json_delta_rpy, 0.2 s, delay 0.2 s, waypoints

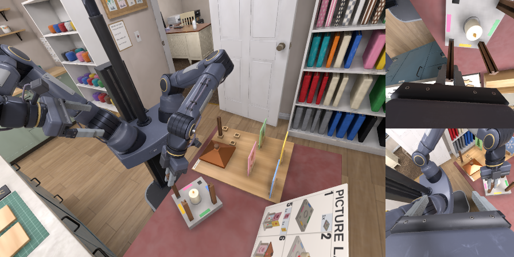R 256 -240 402, -10 74 -66, 94 -15 -31, 110. L 433 -158 143, -10 -44 -89, 97 -23 0, 15. Base. Camera 815 -277 663, -63 45 -63, 69 70 -18

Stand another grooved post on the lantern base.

{"right": {"position": {"x": 0.0, "y": 0.4, "z": 0.1}}, "left": {"position": {"x": 1.2, "y": 0.4, "z": -6.7}, "grip": 0.00}, "base": {"forward": 0.0, "left": -0.4, "turn_left": 0.0}}
